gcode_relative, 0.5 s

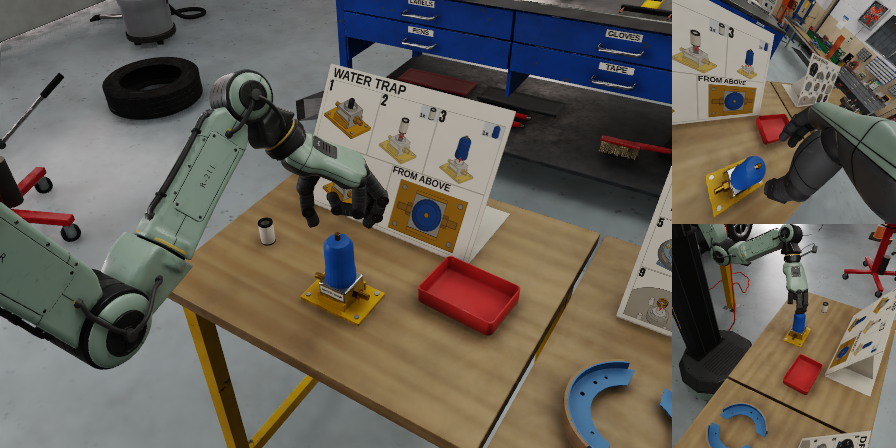R 630 13 207, 0 0 -100, 70 -72 0, 69, tips 20 12 149, 31 101 150, 8 100 150, -13 49 80. Camera 76 -555 824, 54 57 -62, 68 -73 -7

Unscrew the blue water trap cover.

G91 G1 X6.6 Y16.2 Z-9.8 A-0.2 B0.0 C-4.2 S69.5
